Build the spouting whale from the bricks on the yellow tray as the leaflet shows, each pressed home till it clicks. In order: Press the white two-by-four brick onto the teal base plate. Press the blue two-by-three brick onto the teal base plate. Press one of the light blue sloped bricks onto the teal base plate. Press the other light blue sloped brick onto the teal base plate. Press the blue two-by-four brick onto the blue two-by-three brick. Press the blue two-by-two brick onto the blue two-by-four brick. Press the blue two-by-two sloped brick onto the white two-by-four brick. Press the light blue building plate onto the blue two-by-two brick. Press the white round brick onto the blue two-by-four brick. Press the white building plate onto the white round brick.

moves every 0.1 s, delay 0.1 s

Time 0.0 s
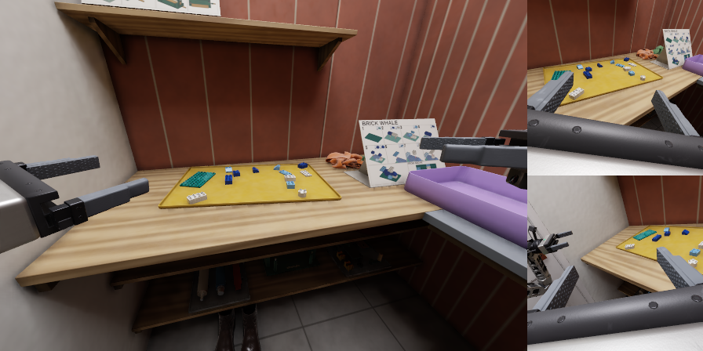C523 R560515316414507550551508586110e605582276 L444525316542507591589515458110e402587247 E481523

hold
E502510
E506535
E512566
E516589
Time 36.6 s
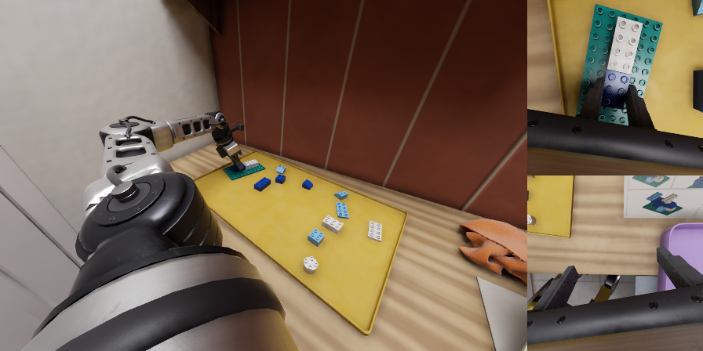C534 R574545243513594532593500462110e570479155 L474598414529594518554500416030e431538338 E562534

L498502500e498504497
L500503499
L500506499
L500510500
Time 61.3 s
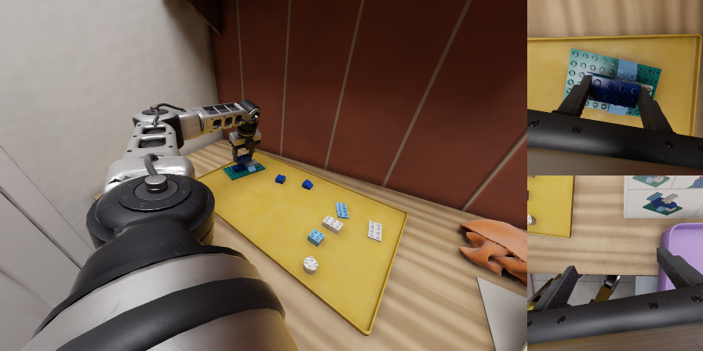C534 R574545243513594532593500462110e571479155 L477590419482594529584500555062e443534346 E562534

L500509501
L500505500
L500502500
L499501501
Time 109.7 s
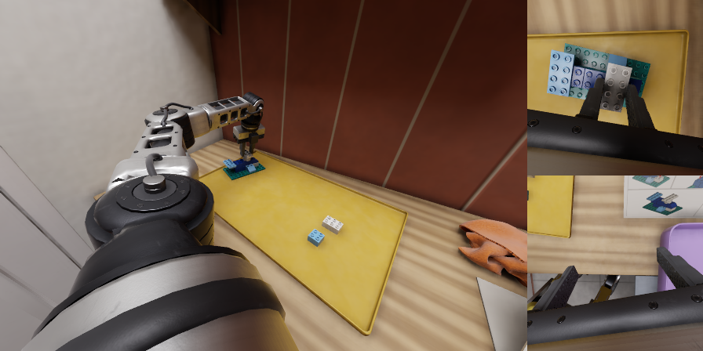C534 R574545243513594532593500462110e571479155 L482585421484595525584500554031e448534348 E562534

L501501500
L501502501
L500503501
L500506501
L500509500
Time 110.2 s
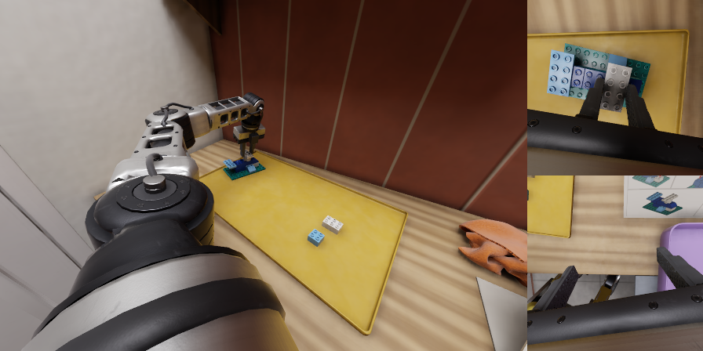C534 R574545243513594532593500462110e571479155 L482585421484595525584500554031e449534349 E562534

L500510500
L500510500
hold
hold
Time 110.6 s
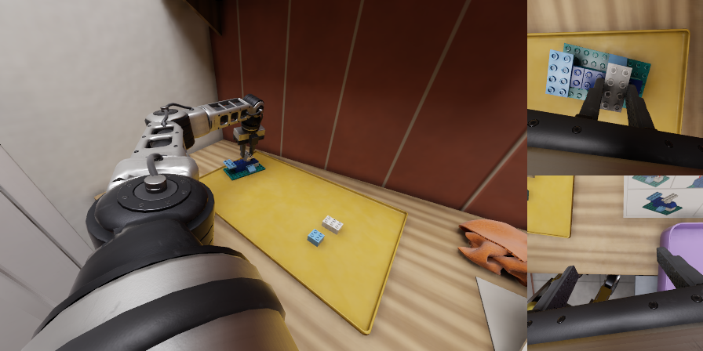C534 R574545243513594532593500462110e571479155 L482586421484595525584500554031e448535349 E562534

L500506500
L500502500
L500501500
hold
hold
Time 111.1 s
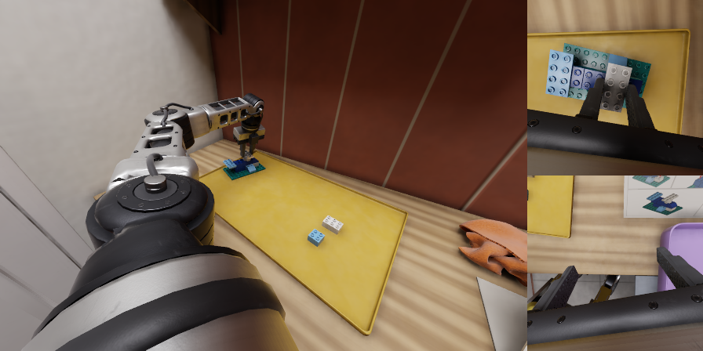C534 R574545243513594532593500462110e571479155 L482586420484595525584500554031e448534349 E562534

L500501500500500500517
hold
hold
hold
L500495500
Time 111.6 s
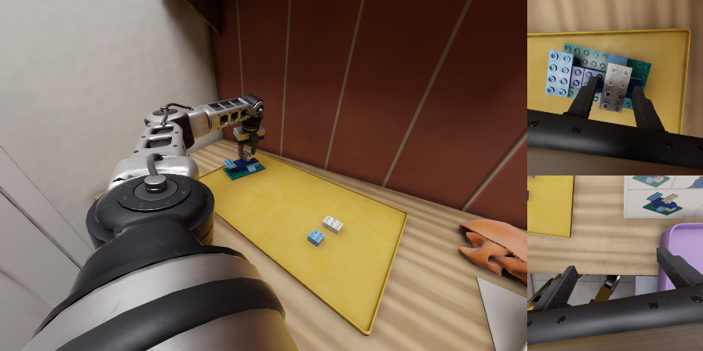C534 R574545243513594532593500462110e571479155 L482586420484595525584500554048e448534348 E562534

L500485500
L499474499500500499540
L497465496500500499540
L493461491500500500540
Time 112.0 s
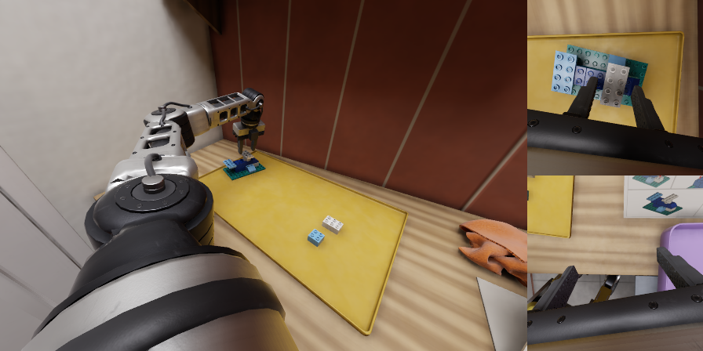C534 R574545243513594532593500462110e571479155 L482580420484596525584500554048e448534348 E562534

L489462486500500501533
L485465481
L483470478
L483478479
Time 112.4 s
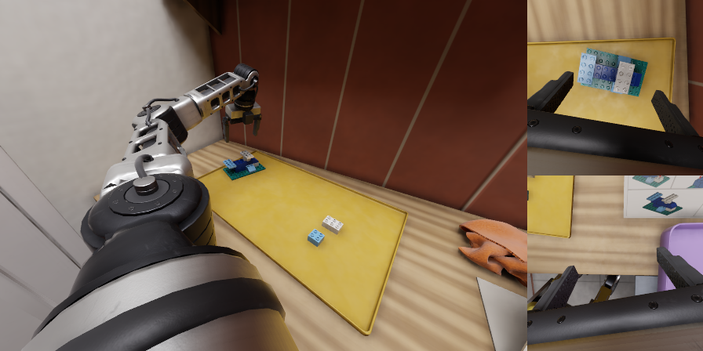C534 R574545243513594532593500462110e571479155 L477564414484595525584500554110e443532346 E562534

L486486483
L491493489
hold
L500500499
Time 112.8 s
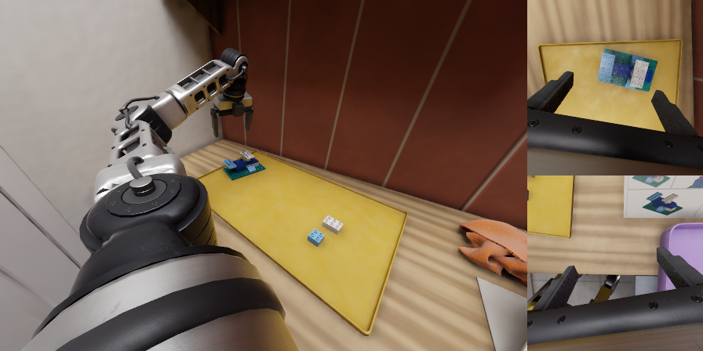C534 R574545243513594532593500462110e571479155 L471556407484595525584500554110e437532343 E562534

hold
hold
hold
hold
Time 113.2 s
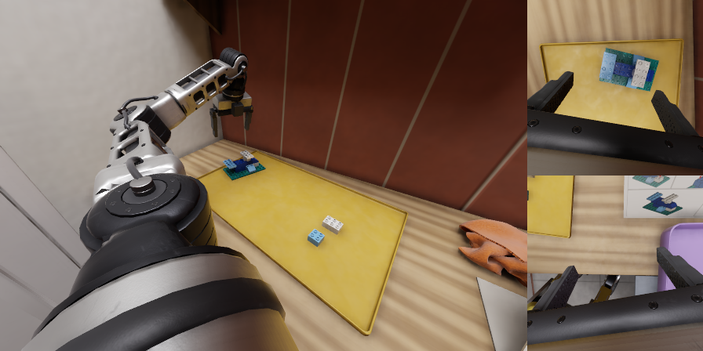C534 R574545243513594532593500462110e571479155 L471556407484595525584500554110e437532342 E562534

hold
hold
hold
hold
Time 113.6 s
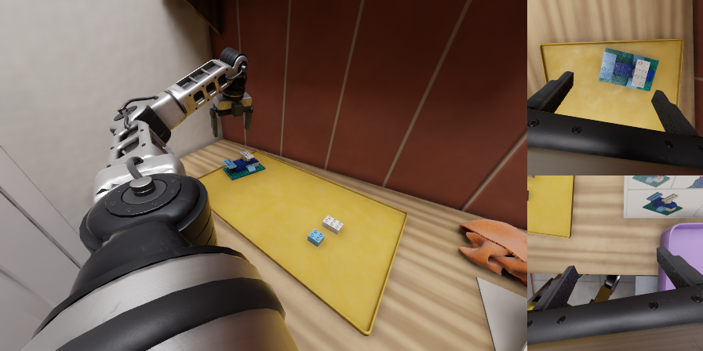C534 R574545243513594532593500462110e571479155 L471556407484595525584500554110e437532342 E562534

done
